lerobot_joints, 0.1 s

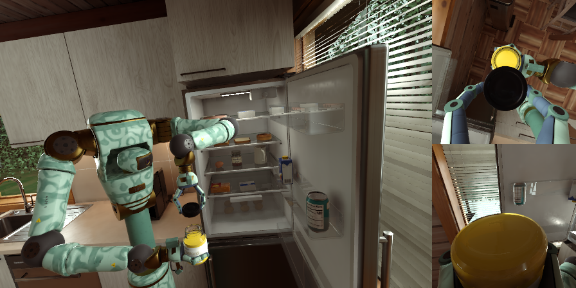R joints 20 28 -56 93 19 8 -77, 397 41 1289, 62 79 0, -79 62 0, 30, tips 0 -25 95, 0 16 94. L joints 87 37 -91 120 74 -79 144, 355 42 1390, 23 -14 -96, -50 -87 1, 43, tips 0 28 96, 0 -25 96. Torso joints 810. Camera 791 -221 1661, -74 64 -20, 67 73 -12
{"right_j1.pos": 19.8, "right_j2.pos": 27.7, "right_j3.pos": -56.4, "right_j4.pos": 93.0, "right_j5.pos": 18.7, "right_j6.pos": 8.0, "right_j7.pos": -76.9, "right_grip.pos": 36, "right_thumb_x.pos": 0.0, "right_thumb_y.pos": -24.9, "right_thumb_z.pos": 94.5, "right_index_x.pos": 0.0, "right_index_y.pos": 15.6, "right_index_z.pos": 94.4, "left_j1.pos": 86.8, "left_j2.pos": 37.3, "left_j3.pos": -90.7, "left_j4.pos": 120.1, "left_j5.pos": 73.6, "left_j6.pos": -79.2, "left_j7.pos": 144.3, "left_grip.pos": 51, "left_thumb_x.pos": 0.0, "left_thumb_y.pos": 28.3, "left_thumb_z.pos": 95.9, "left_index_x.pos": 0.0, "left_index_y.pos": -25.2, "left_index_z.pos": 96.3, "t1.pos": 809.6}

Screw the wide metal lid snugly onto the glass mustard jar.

{"right_j1.pos": 19.9, "right_j2.pos": 27.8, "right_j3.pos": -56.4, "right_j4.pos": 93.2, "right_j5.pos": 18.8, "right_j6.pos": 7.8, "right_j7.pos": -76.9, "right_grip.pos": 18, "right_thumb_x.pos": 0.0, "right_thumb_y.pos": -0.2, "right_thumb_z.pos": 86.7, "right_index_x.pos": 0.0, "right_index_y.pos": -20.4, "right_index_z.pos": 71.3, "left_j1.pos": 85.7, "left_j2.pos": 36.7, "left_j3.pos": -91.2, "left_j4.pos": 119.7, "left_j5.pos": 69.6, "left_j6.pos": -77.4, "left_j7.pos": 145.1, "left_grip.pos": 33, "left_thumb_x.pos": 0.0, "left_thumb_y.pos": -7.4, "left_thumb_z.pos": 80.3, "left_index_x.pos": 0.0, "left_index_y.pos": 19.2, "left_index_z.pos": 66.5, "t1.pos": 809.6}
